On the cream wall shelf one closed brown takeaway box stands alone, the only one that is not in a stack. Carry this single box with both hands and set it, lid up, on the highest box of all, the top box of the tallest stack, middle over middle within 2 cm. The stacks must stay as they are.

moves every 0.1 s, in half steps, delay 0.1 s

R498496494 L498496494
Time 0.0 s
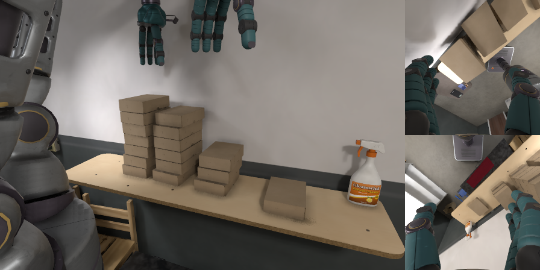C518 R515490425501600500461500592202t500381732i537616735m500616735r463616735e468435328 L445502551500600500538500407202t500620732i537383734m500383734r463383734e387439459

Lt500487506i500507503m500507503r500507503
Lt500440517i500522509m500522509r500522509
Lt500389511i500572516m500572516r500572516
Lt500352484i500587512m500587512r500587512
R499498496 L499496496t500369463i500581503m500581503r500581503
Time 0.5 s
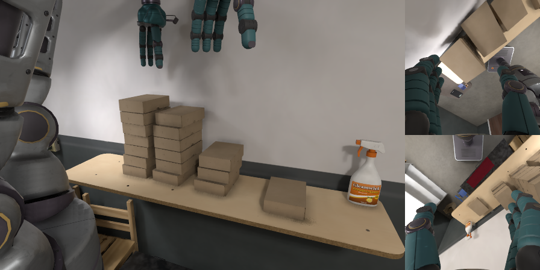C518 R515490425500600500461501592202t500381732i537616735m500616735r463616735e468435328 L445502551500600500538500407134t500571747i537409745m500409745r463409745e387439459

Li500543498m500543498r500543498
Li500517498m500521498r500517498
Lt500470480m500526498
Lt500474481m500532497
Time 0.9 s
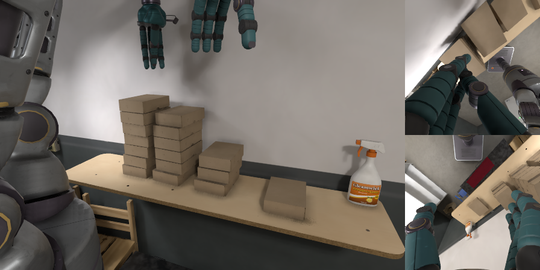C518 R515491425500600500461501592202t500381732i537616735m500616735r463616735e468435328 L445502551500600500538500407000t500470731i537485749m500450753r463485749e387439459

Rt500512505i500494503m500494503r500494503 Lt500476481
Rt500550516i500470511m500470511r500470511 Lt500472478m500532497
Rt500603513i500435516m500435516r500435516 Lt500471476m500530497
Rt500642489i500421512m500421512r500421512 Lt500471476m500534496
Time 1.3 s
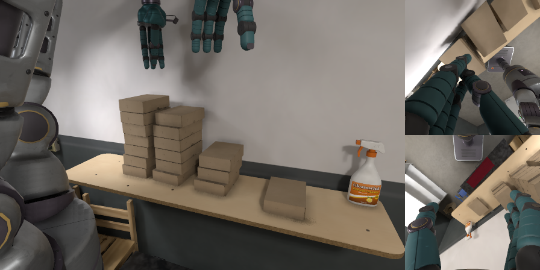C518 R515491425500600500461501592166t500406742i537600742m500600742r463600742e468435328 L445502551500600500538500407000t500473731i537485749m500452753r463485749e387439459

Rt500639462i500429504m500429504r500429504 Lt500472476
Ri500458499m500458499r500458499 Lt500472475m500527497
Ri500481498m500481498r500481498 Lt500473476m500525498
Rt500531479i500490498m500474498r500490498 Lt500471474
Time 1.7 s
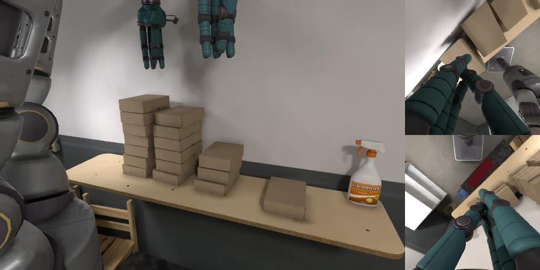C518 R515491425500600500461501592000t500530731i537522750m500550753r463522750e468435328 L445502551500600500538500407000t500472729i537485749m500453753r463485749e387439459

Rt500528479m500470498 Lt500472474m500526498
R506506500502504499500t500524481 L508496487t500472475
R521518505504512501500t500527478m500471498 L526498472501496497500t500471475
R543536512507520502500t500528477m500479499 L550504450501492497500t500473476
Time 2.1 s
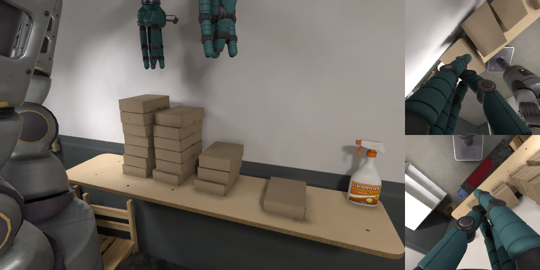C518 R516492426501600500462500593000t500530731i537515749m500551753r463515749e468435329 L446503550500600499538500408000t500471727i537485749m500451753r463485749e386438458

R564552519509528501500t500530475m500480499 L572508434501490496500
R575562526511534500500t500527476 L586516425501490496500
R578566527513536502500t500527475 L590520425502488495500t500472475
R574564529515534501500t500526475m500477499 L587526428500488494500
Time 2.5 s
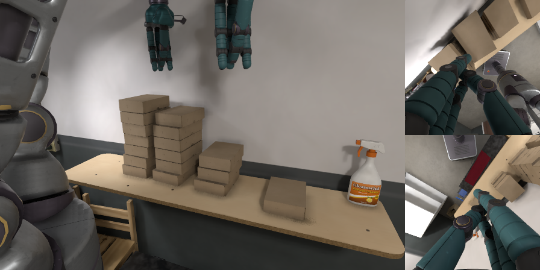C518 R529503431500600505482495598000t500533727i537515749m500555753r463515749e474438332 L461506537502600501545500411000t500471727i537485749m500451753r463485749e386436454

R571562527515534501500t500525476m500478499 L583528430500488494500
R571562527515534501500t500522478 L583534434499490492500
R570562528516536503500t500522478m500480500 L585538435499490492500
R571564526514536503500t500520480m500477499 L587542439499488492500
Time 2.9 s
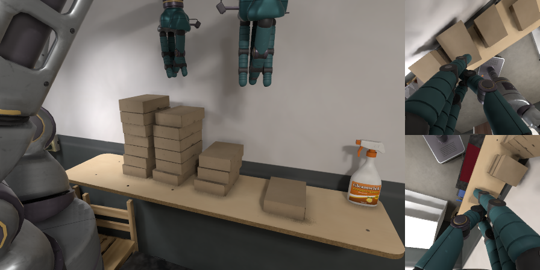C518 R544516438499599513506487599000t500533725i537515749m500554752r463515749e481443336 L479513524505600502552500415000t500471727i537485749m500451753r463485749e388436453

R571562526514534503500m500479500 L587546439499488492500
R571562526514534503500t500520482 L583550442499488492500
R568562524514534503500t500522481 L582554445499490492500
R566562525515536505500t500521483m500476499 L581556448499490492500
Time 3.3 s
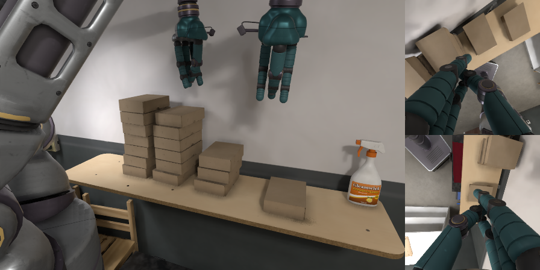C518 R557528444499598520528481594000t500532725i537515749m500554753r463515749e487447339 L495522514507600503559498419000t500471727i537485749m500451753r463485749e393436453

R566564523515536505500m500481500 L581560448499488492500
R566564523515534507500 L578562451499488492500
R563564522515534507500t500521484 L579566453499488492500
R561564523515536507500m500481499 L578568457499488492500
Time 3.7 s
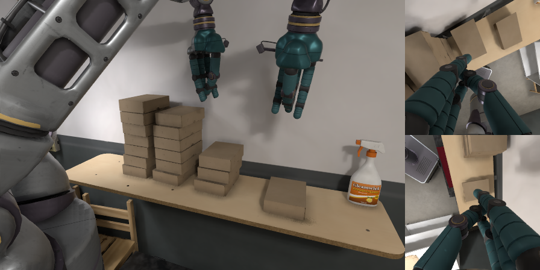C518 R572543451499596528554477581000t500531726i537515749m500555753r463515749e497456345 L514537504511599504566496425000t500471727i537485749m500451753r463485749e404439456

R559564521515536507500t500522483 L576572458499488492500
R559564521516536509500t500522484m500480498 L573574461500488489500
R557564518515536512500t500529478m500478498 L571576462500488489500
R554566519515536512500t500522484m500482497 L567578463500488489500
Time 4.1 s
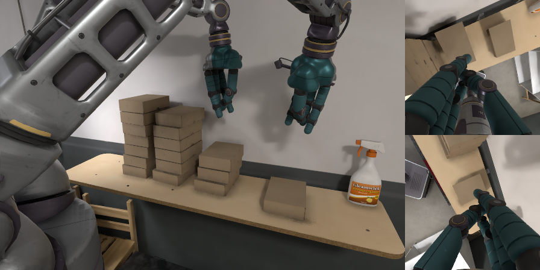C518 R585557457499593537574476563000t500533725i537515749m500554753r463515749e505465348 L530552496515599504572493431000t500471727i537485749m500451753r463485749e415442457

R553566517515536512500t500521483m500477497 L566580466499488492500e560528514
R549566518515534514500m500475498 L563580469499488492500e560530514
R546566515515534514500t500516485m500475499 L558580473499488492500
R541566515516534515500t500518484m500472499 L554582474500488489500
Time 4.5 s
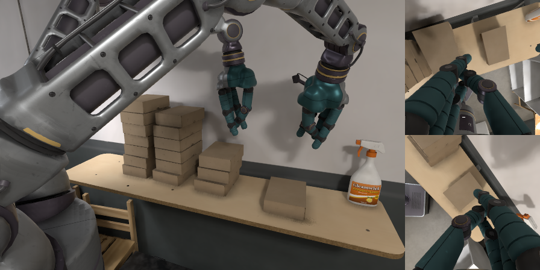C518 R595572461499590544589481541000t500538723i537515749m500555751r463515749e513475351 L544569489518598505577489438000t500471727i537485749m500451753r463485749e427447459

R538566512516534515500t500515486m500474499 L549580478500486489500
R536564511514534516500t500518484m500474499 L544580480499486490500
R533564509514534516500t500516485m500476500 L541578483499488490500
R527564510515534518500t500518483m500476500 L535578485499488492500
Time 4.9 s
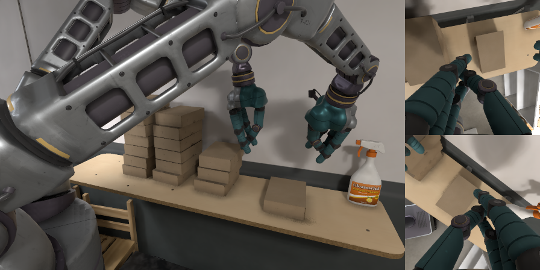C518 R603584464499586551597489521000t500537723i537515749m500555752r463515749e518483351 L554584485521598506582485444000t500471727i537485749m500451753r463485749e435451459

R524566506516534520500t500516485m500475500 L529576487501488491500
R518564504516532520500t500519483m500477500 L524574489501488491500e547534507
R515564501514532521500t500521483m500479499 L518572491499488492500e543534508
R509556501513530519500t500526478 L511564496499488492500e540532505
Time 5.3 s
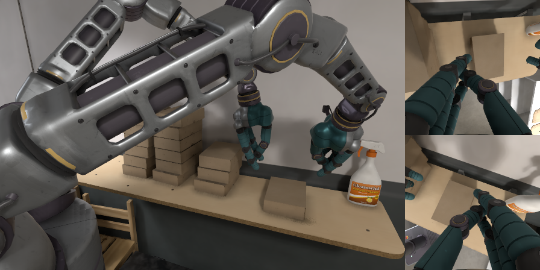C518 R609600467499580559600504495000t500533725i537515749m500557753r463515749e525494350 L561602482525596507586481452000t500471727i537485749m500451753r463485749e447458459

R504548501512524517500t500520484m500478499 L506554498499490492500
R501534497509518514500t500523482m500476499 L501538497500492494500
R498524494508514510500t500520485m500476498 L497526499501494496500
R495512498504510505500t500523483 L498514501
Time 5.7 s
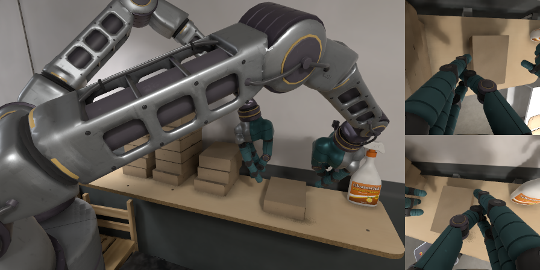C518 R610609467499576565597517481000t500532726i537515749m500558752r463515749e528499347 L563613482529595508588477458000t500471727i537485749m500451753r463485749e451461458

R497504497t500526480m500478497 L496504501499498498500
Rt500517487m500475497
R497496499500500500500t500518485m500473498
hold
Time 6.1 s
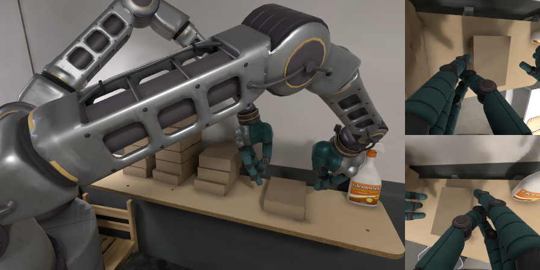C518 R610611467501576566596519478000t500539722i537515749m500556751r463515749e528499347 L563614482530595508588476460000t500471727i537485749m500451753r463485749e451462459

Rt500513487m500471498
Rt500516485m500473499
R497494497t500513487m500471499 L497494497
R494492496t500514486m500474500
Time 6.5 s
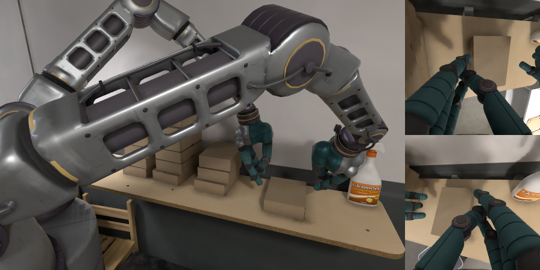C518 R610611467501575566596519478000t500538722i537515749m500555751r463515749e528499347 L563614482530595508588476460000t500471727i537485749m500451753r463485749e451462459

Rt500518483m500473500 L496494495
R497494497m500475500 L497494497
Rt500517486m500476499
Rm500478499
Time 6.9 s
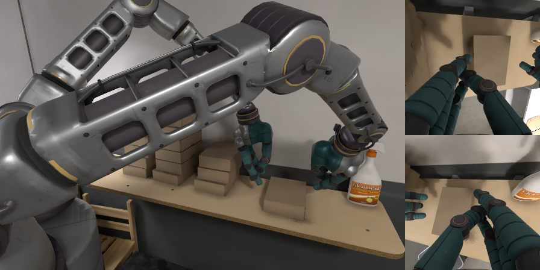C518 R610610467501575566596519478000t500535723i537515749m500557752r463515749e528498347 L563614482530595508588476460000t500471727i537485749m500451753r463485749e451461458

Rt500520484m500476499 L497498499
R495510498t500524480m500477498 L497510497
R492526496t500517486 L496528495
R490548497t500519484m500475498 L498546494500502500500
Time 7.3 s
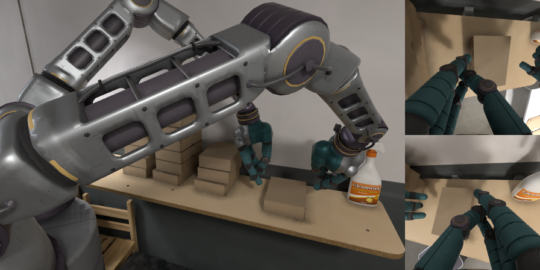C518 R610612467501576565596519478000t500537722i537515749m500556752r463515749e529500347 L563615482530595508588476460000t500471727i537485749m500451753r463485749e452462459

R492556496t500518486m500474497 L501558496
R489554500t500515488m500475498 L505554496
R487544500t500516486m500474498 L508544493
R482528502t500517485m500472498 L512526492
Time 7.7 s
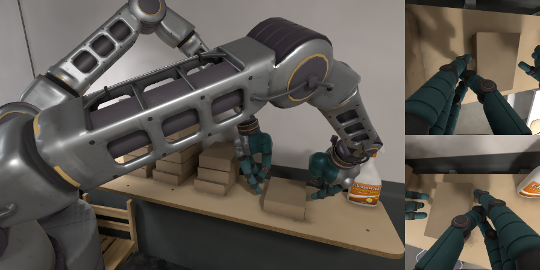C518 R608624468500575566596519478000t500539722i537515749m500556751r463515749e531505347 L564627482529595507588476459000t500471727i537485749m500451753r463485749e458468459

R480514503t500514487m500474499 L511516490
R479504506t500516485m500472499 L516506490
R481500505m500474500 L516500490
R482498504t500517484m500473500 L514496491e517518500
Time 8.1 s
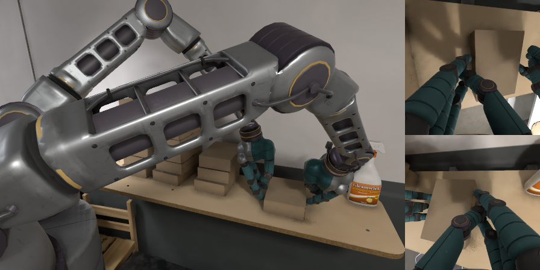C518 R605627469501575566596519478000t500538722i537515749m500556751r463515749e531505347 L567631480529595507588476459000t500471727i537485749m500451753r463485749e461470459

R482498504t500515486m500474499 L512496492t500470476m500529498e513516502
R486496503t500519484m500474499 L511496494t500469477m500536496e513516502
Rt500517486m500476499 L509496495t500468477m500531497r500503499e511514500
R492492503501500502500t500519485m500476498r500493499 L507490495t500469478i500504499m500532497r500505499e505508502
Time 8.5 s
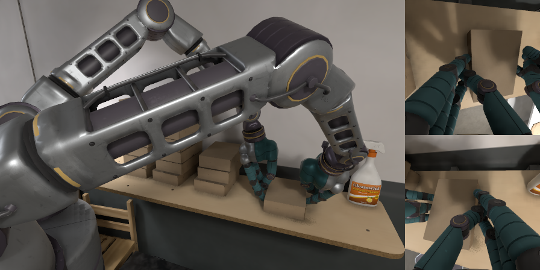C518 R603627469501576566596518477000t500536723i537515749m500556752r463520750e530503347 L569631479529595508588477459000t500471728i537482749m500450753r463482750e462472458

R492482501t500516487r500491498 L504480494t500469478i500505499m500534497e501502504
R492468501t500518486m500475497r500489498 L504466494t500468477r500507498e494494502
R492456501t500518485m500475498 L502454495t500474481i500506498e490490501
R492442501t500515487r500486497 L502440495t500475482i500507498m500538497r500508498e484486502
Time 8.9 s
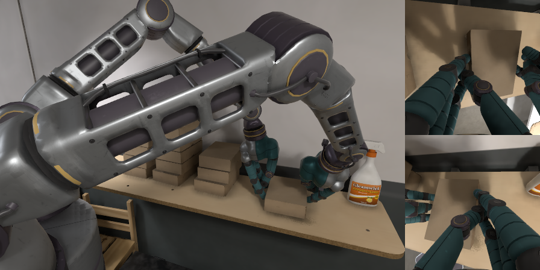C518 R603624469502575566596518477000t500538722i537515749m500555751r463522750e529500347 L569627479529595508588477459000t500467728i537482750m500446753r463482749e460469457

R492432501t500517485m500473499r500486497 L502430495i500507498r500508498e481482500
R492438501t500515487r500486497 L504434494t500475483e484486502
R492452503t500514487r500485496 L504450494t500475483r500508498e490494501
R492472503m500474499r500482495 L505470496i500507498m500540496r500508498e499502503
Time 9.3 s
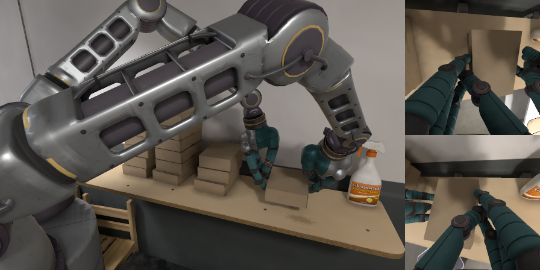C518 R603612469502576565596517477000t500538722i537515749m500556752r463521750e526493346 L569616479529595508588477459000t500467729i537484749m500445753r463483749e455464457

Rt500517485r500484496 Lt500475483r500509498e506508504
Rt500518485m500475498r500482495 Lt500476484
R489496504t500518486r500482495 Lt500478485i500507499r500510498
Rt500516488r500481495 Lt500480487
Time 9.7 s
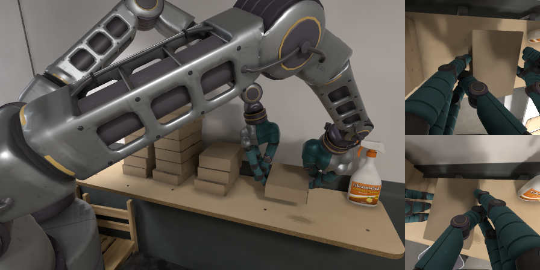C518 R603610469502576565596517477000t500537722i537515749m500555751r463519750e526493346 L569614480529596508588477459000t500464727i537485748m500443752r463483749e455464457

Rt500518486m500474498r500481495 Lm500541497r500511497
Rt500515487 Lr500512497
Rt500517485m500473499r500480494 Lm500542497r500512497
Rt500514487m500472499 Lr500512497
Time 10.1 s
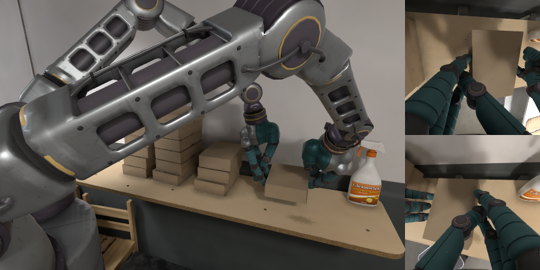C518 R603610469502576565596517477000t500539722i537515749m500556751r463518749e526493346 L569614480528596508588477459000t500463727i537485749m500442752r463483749e455464457

R489492504r500479494 L505488492
R485472505t500514487m500474499 L504468492r500513497
R481444507t500515487 L500442494r500514496
R471412513r500480494 L491410499i500507498
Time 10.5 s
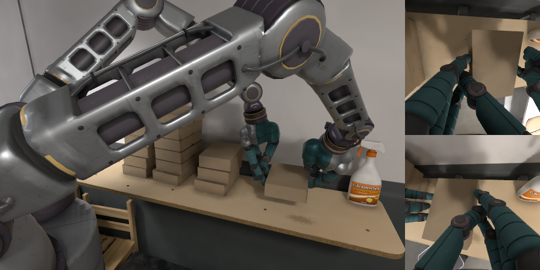C518 R604607469502576565596517477000t500537722i537515749m500556752r463516749e524490346 L568611480528596508588477459000t500463727i537484749m500442752r463483749e452461456

R459396517t500518486m500475498 L481392505r500514496
R446390526 L469384515e441464508
R438394533r500479494 L458390519i500507498e436466512
R429402538t500514488m500474498 L450398526e432468512
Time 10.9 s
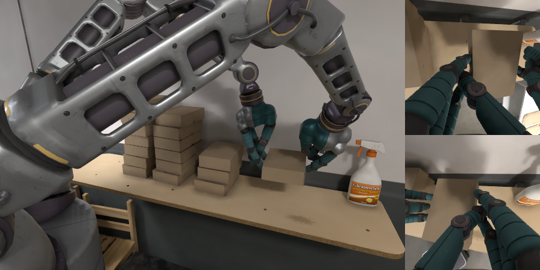C518 R597587472503575566596517477000t500539722i537515749m500556751r463516749e516477345 L562591483529595509588477459000t500463727i537485749m500442752r463484749e439452456

R423406540m500473498 L444404528e433470509
R416412543500500506500m500472499 L439410531499502498500r500514496e431472508
R412414544t500514487 L433412533
R406420546r500478493 L427418535
